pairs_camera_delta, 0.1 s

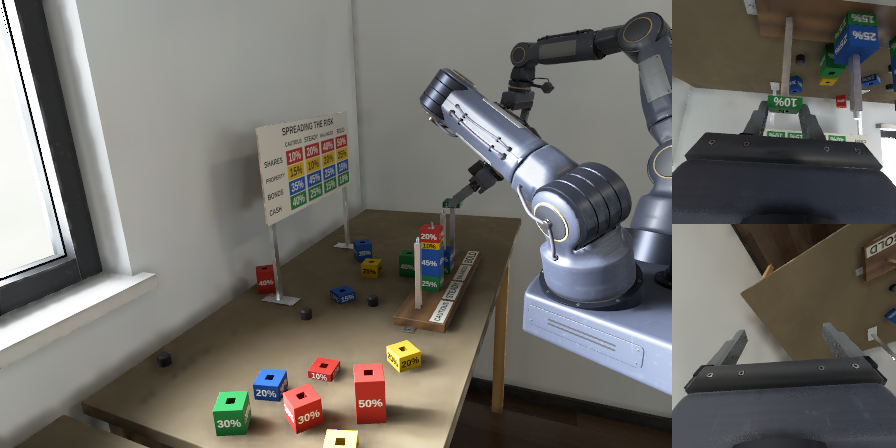R 538 -283 1414, -5 91 41, -76 24 -61, 110. L 322 -66 1233, -65 56 52, -44 28 -85, 44. Base. Camera 493, -6 -96 -29

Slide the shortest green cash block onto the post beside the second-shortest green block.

R: position x=+0 y=+0 z=+0 rotation rx=+0.1 ry=+0.0 rz=-0.1 | L: position x=+0 y=+11 z=+3 grip=-10 | base forward=+0 left=+0 turn_left=+0.0
